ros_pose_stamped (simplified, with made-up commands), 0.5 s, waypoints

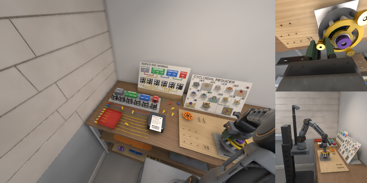R 410 -240 132, 0 1 -100, 1 -100 -1, 27. Base. Head 18 42. Camera 21 193 697, 71 23 -67, 31 -95 0
pose: {position: {x: 0.4103, y: -0.2399, z: 0.1322}, orientation: {x: -1.000, y: -0.006, z: 0.002, w: 0.004}}
gripper: {position: 0.0272}
base: {forward: 0.0000, left: 0.0000, turn_left: 0.000}
head: {pan: 0.313, tilt: 0.733}

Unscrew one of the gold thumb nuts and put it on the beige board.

pose: {position: {x: 0.4259, y: -0.2369, z: 0.1327}, orientation: {x: -1.000, y: -0.007, z: 0.002, w: 0.003}}
gripper: {position: 0.0270}
base: {forward: 0.0000, left: 0.0000, turn_left: -0.001}
